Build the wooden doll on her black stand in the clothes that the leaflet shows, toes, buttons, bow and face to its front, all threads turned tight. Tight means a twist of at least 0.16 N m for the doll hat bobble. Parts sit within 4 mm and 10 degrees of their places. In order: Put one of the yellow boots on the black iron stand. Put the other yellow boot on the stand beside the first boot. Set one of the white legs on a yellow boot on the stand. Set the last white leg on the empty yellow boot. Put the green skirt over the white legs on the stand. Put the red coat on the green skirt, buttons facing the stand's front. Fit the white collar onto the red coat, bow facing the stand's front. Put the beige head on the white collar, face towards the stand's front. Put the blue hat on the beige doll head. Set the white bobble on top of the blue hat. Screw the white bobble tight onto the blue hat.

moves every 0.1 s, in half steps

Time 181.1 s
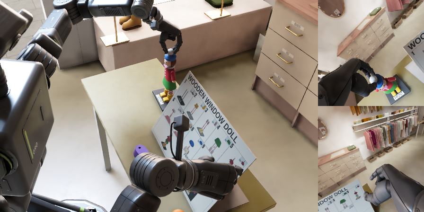C544 R540651360529565570592500462024t515520624i515574625m506543574r490540566l479539560e461653277 L514678515501600500404501474016t516470624i524439625m506441625r490457556l478458551e416644531

L499502498500548500500
L498502496500528500500
hold
hold
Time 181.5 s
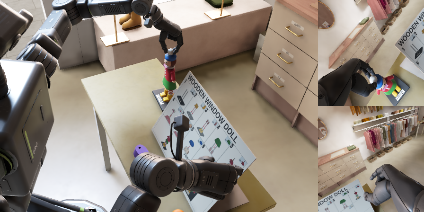C544 R540651360529565570592500462024t515520624i515574625m506543574r490540566l479539560e461653277 L514678515501600500400501496016t516470624i524439625m506441625r490457556l478458551e415645531

hold
L496502497501518502500
L496502497501536502500
L497502499499544503500
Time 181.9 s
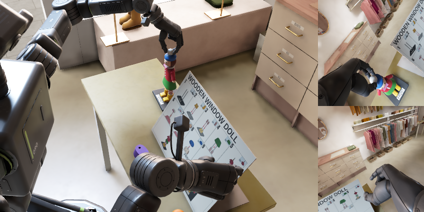C544 R540651360529565570592500462024t515520624i515574625m506543574r490540566l479539560e461653277 L514678515501600501401501511015t516470624i524439625m506441625r490457556l478458551e415645531

L497502499498542501500
L498502496498540501500
L496502497500534500500
L496502497500520500500
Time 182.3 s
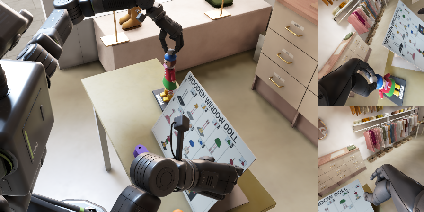C544 R540651360529565570592500462024t515520624i515574625m506543574r490540566l479539560e461653277 L514678515501600500407501536015t516470624i524439625m506441625r490457556l478458551e416644531

hold
hold
L496502497499524503500
L496502497499544503500
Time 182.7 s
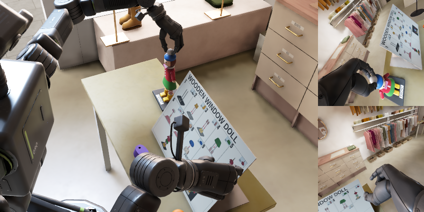C544 R540651360529565570592500462024t515520624i515574625m506543574r490540566l479539560e461653277 L514678515501600500411501546015t516470624i524439625m506441624r490457556l478458551e417644531

L498502496501552502500e526478493
L496502497500544500500
L496502497500528500500
hold
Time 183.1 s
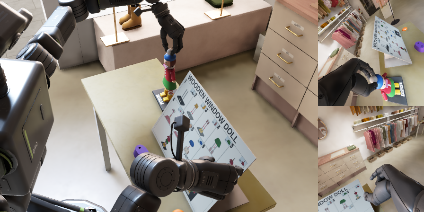C544 R540651360529565570592500462024t515520624i515574625m506543574r490540566l479539560e460653277 L514678515501600500425501566015t517470624i523438625m506442624r490457556l478458551e421640530

Lt498470488i497519492m500511495
hold
hold
L496502497501518502500
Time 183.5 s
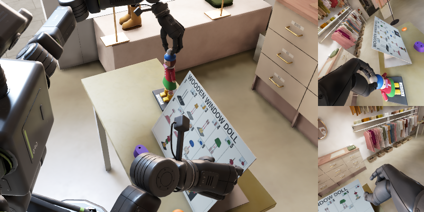C544 R540651360529565570592500462024t515520624i515574625m506543574r490540566l479539560e460653277 L514678515501600500426501567015t517471624i523439625m506442624r490457556l478458551e422640530

L496502497501536502500
L496502497499542503500
L496502497499536503500
L496502497500522500500
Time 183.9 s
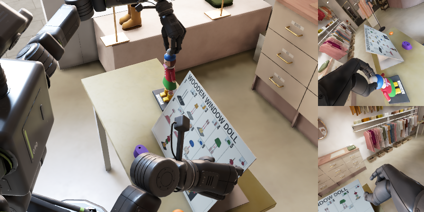C544 R540651360529565570592500462024t515520624i515574625m506543574r490540566l479539560e460653277 L514678515500600500445500584015t517471624i523439625m506442624r490457556l478458551e427638529

hold
hold
Lt497470487
hold
L496502497499506503500
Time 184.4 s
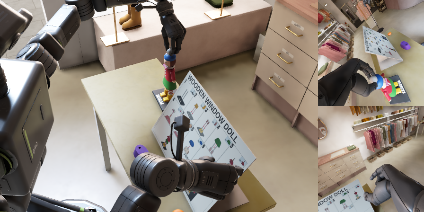C544 R540651360529565570592500462024t515520624i515574625m506543574r490540566l479539560e460653277 L514678515501600500446501584015t517471624i523439625m506442624r490457556l478458551e428638528

L496502497499518503500e519486493
L496502497501526502500
L495502498501526502500
L495502498501518502500
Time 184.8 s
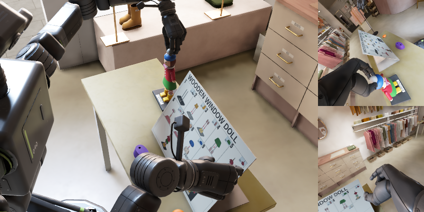C544 R540651360529565570592500462024t515520624i515574625m506543574r490540566l479539560e460653277 L514678515501600500458500591015t517471624i523439625m506442624r490457556l478458551e432635527

Lt496470488m500510496
L496502497500504500500
hold
hold
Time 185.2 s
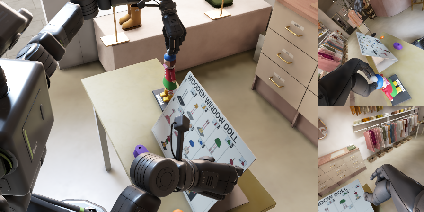C544 R540651360529565570592500462024t515520624i515574625m506543574r490540566l479539560e460653277 L514678515501600500462501592015t517471624i523439625m506442625r490457556l478458551e432635527

L495502498501516502500
L495502498501530502500
L496502497501526502500
hold
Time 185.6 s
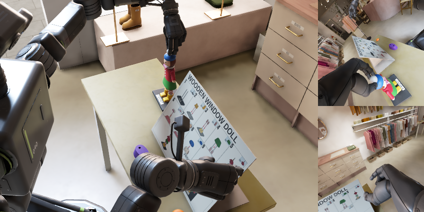C544 R540651360529565570592500462024t515520624i515574625m506543574r490540566l479539560e460653277 L514678514501600500474500597015t517471624i523439625m506442625r490457556l478458551e436634525

Lt495469488
hold
hold
L495502498498516501500
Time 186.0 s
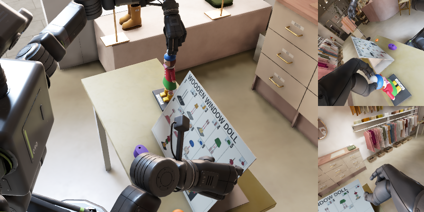C544 R540651360529565570592500462024t515520624i515574625m506543574r490540566l479539560e460653277 L514678514501600500475500597015t517471624i523439625m506442625r490457556l478458551e436634525

L495502498498530501500
L495502498501526502500
L496502497501512502500t494469487
hold
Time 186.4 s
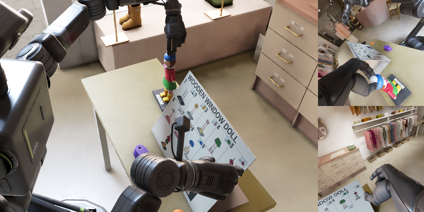C544 R540651360529565570592500462024t515520624i515574625m506543574r490540566l479539560e460653277 L514678514501600500488500599015t517471624i523439625m506442625r490457556l478458551e440634523

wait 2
Lt496484495i499510497m500505498
Lt500499500i500501500m500501500
Lt500501500i500499500m500499500
Lt499501500i500498500m500498500
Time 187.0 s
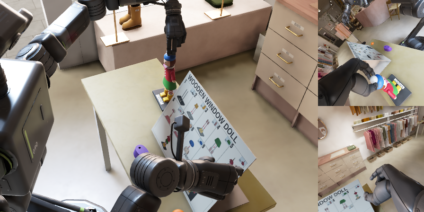C544 R540651360529565570592500462024t515520624i515574625m506543574r490540566l479539560e460653277 L514678514501600500488500599018t518472625i523438626m506442625r490457556l478458551e440634523

Lt498501500i500498500m500497500
Lt498502500i500498500m500496501
Lt498506500i500492500m500488501r500501502l500501503
Li500493500m500487501r500502506
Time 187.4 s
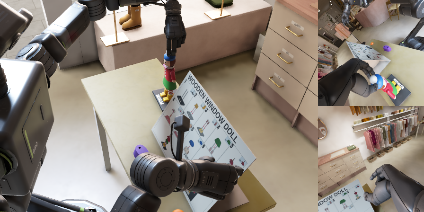C544 R540651360529565570592500462024t515520624i515574625m506543574r490540566l479539560e460653277 L514678514500600500489500599025t517475625i523434626m506436625r490457557l478459551e440634523

Lt499502500i500496500m500492500r500501505l501502506
Lm500498500l501501503
Lm500501500r500500502
Lt499499500r500500502l500500502
hold
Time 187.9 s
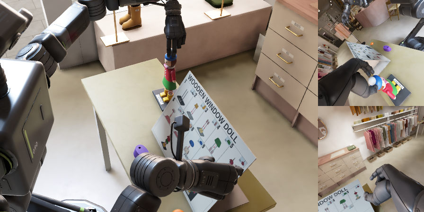C544 R540651360529565570592500462024t515520624i515574625m506543574r490540566l479539560e460653277 L514678514500600500489500599033t515477625i523430626m506429625r490459563l478461557e441634523

Lr500500502
Lr500500502l501500502
hold
Lr500501501
L497496499t500502500i500498500m500498500r500501501
L497484499t500507500i500493500m500494500
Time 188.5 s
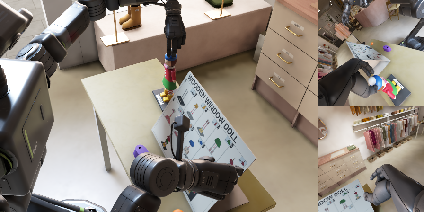C544 R540651360529565570592500462024t515520624i515574625m506543574r490540566l479539560e460653277 L514678514500600500489500599033t515477625i523429626m506429625r490459566l479461559e441634523

L497472499
L495464496
L494466492
L482472478e480488506
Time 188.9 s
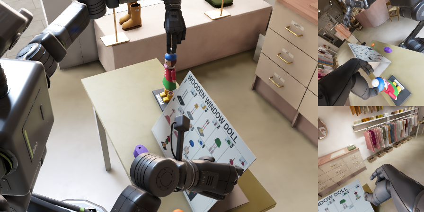C544 R540651360529565570592500462024t515520624i515574625m506543574r490540566l479539560e460653277 L513672514500600500489500599046t515484625i523423626m506423625r490460566l479461559e440632523

L466476461
L451480440
L446484427
L450490429
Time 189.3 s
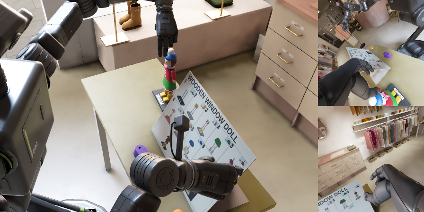C544 R540651360529565570592500462024t515520624i515574625m506543574r490540566l479539560e460653277 L504669502500600500489500599046t515484625i523423626m506423625r490460566l479461559e431633527

L457494439
L451496445
L444494444
L448490453
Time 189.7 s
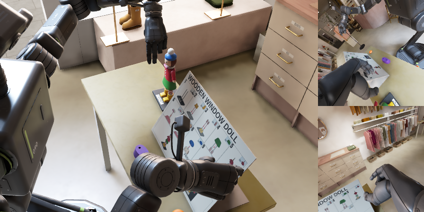C544 R540651360529565570592500462024t515520624i515574625m506543574r490540566l479539560e460653277 L494668490500600500489500599046t515484625i523423626m506423625r490460566l479461559e423638529

L464488465
L482492482
L494496492
hold
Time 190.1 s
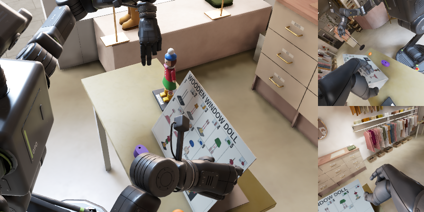C544 R540651360529565570592500462024t515520624i515574625m506543574r490540566l479539560e460653277 L491667487500600500489500599046t515484625i523423626m506423625r490460566l479461559e420639530

hold
hold
hold
hold
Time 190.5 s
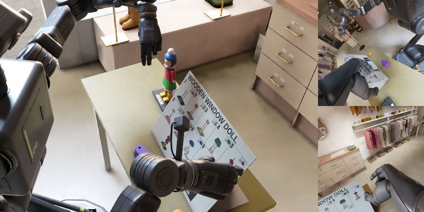C544 R540651360529565570592500462024t515520624i515574625m506543574r490540566l479539560e460653277 L491667487500600500489500599046t515484625i523423626m506423625r490460566l479461559e420639530

hold
hold
hold
hold
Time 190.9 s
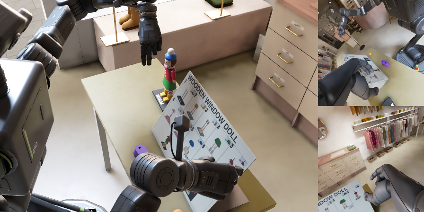C544 R540651360529565570592500462024t515520624i515574625m506543574r490540566l479539560e460653277 L491667487500600500489500599046t515484625i523423626m506423625r490460566l479461559e420639530

done
